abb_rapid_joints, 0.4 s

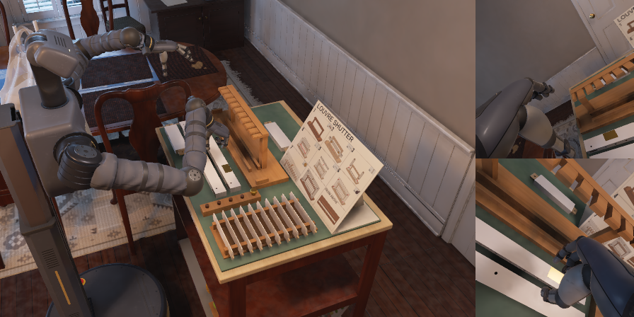R joints 63 8 -65 87 35 -95 66, 570 33 115, -15 3 -99, 99 -4 -15, 30, tips 15 15 124, 16 78 125, 6 44 75, -10 40 66, -22 39 60. L joints 85 71 -59 128 57 -82 57, 519 285 356, 34 2 -94, -94 -4 -34, 96, tips 15 12 123, 21 -106 124, 4 -106 125, -13 -107 122, -28 -104 102. Torso joints 732. Base. Camera 79 -1298 1191, 31 71 -63, 91 -41 -1
T_ROB_R: MoveAbsJ [63.0,8.4,-64.7,87.1,34.6,-95.1,65.7], vmax, fine, tool0;
T_ROB_R: g_MoveTo 30.3;
T_ROB_R: Set_thumb [15.1,15.5,124.1];
T_ROB_R: Set_index [15.6,78.0,125.1];
T_ROB_R: Set_middle [6.5,43.6,74.6];
T_ROB_R: Set_ring [-9.9,40.2,66.4];
T_ROB_R: Set_little [-21.5,39.2,59.8];
T_ROB_L: MoveAbsJ [85.4,70.6,-58.6,128.2,57.2,-81.6,56.7], vmax, fine, tool0;
T_ROB_L: g_MoveTo 96.0;
T_ROB_L: Set_thumb [15.1,12.0,123.1];
T_ROB_L: Set_index [21.1,-105.7,124.2];
T_ROB_L: Set_middle [4.0,-106.2,125.3];
T_ROB_L: Set_ring [-12.5,-106.9,121.6];
T_ROB_L: Set_little [-28.1,-104.4,102.2];
Set_torso [732.1];
Set_base [0.0,0.0,0.0];

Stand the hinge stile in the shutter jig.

T_ROB_R: MoveAbsJ [65.1,-2.8,-72.9,68.9,33.0,-85.7,68.5], vmax, fine, tool0;
T_ROB_R: g_MoveTo 30.6;
T_ROB_R: Set_thumb [15.2,15.3,124.1];
T_ROB_R: Set_index [15.6,78.2,125.1];
T_ROB_R: Set_middle [5.9,44.1,74.1];
T_ROB_R: Set_ring [-10.0,40.8,66.0];
T_ROB_R: Set_little [-21.3,39.2,59.9];
T_ROB_L: MoveAbsJ [85.5,70.5,-58.6,128.2,57.2,-81.7,56.8], vmax, fine, tool0;
